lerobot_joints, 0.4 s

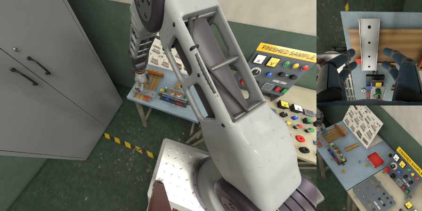R joints -48 56 89 0 35 49, 614 459 893, 0 0 -100, 100 -2 0, 65, tips 18 -40 146, 18 40 146, -18 40 146, -18 -40 147. Torso joints 548. Camera 187 210 1502, 46 15 -88, 31 -95 0
{"j1.pos": -47.6, "j2.pos": 56.3, "j3.pos": 89.0, "j4.pos": -0.3, "j5.pos": 34.8, "j6.pos": 48.8, "grip.pos": 51, "thumb_x.pos": 18.4, "thumb_y.pos": -40.3, "thumb_z.pos": 146.5, "index_x.pos": 18.4, "index_y.pos": 40.4, "index_z.pos": 146.4, "middle_x.pos": -18.4, "middle_y.pos": 40.1, "middle_z.pos": 146.3, "ring_x.pos": -18.4, "ring_y.pos": -40.3, "ring_z.pos": 146.8, "t1.pos": 548.1}

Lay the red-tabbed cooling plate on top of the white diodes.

{"j1.pos": -47.9, "j2.pos": 57.3, "j3.pos": 88.7, "j4.pos": -0.6, "j5.pos": 33.7, "j6.pos": 51.3, "grip.pos": 52, "thumb_x.pos": 18.4, "thumb_y.pos": -40.6, "thumb_z.pos": 146.4, "index_x.pos": 18.4, "index_y.pos": 40.7, "index_z.pos": 146.4, "middle_x.pos": -18.4, "middle_y.pos": 40.5, "middle_z.pos": 146.3, "ring_x.pos": -18.4, "ring_y.pos": -40.2, "ring_z.pos": 146.7, "t1.pos": 548.2}
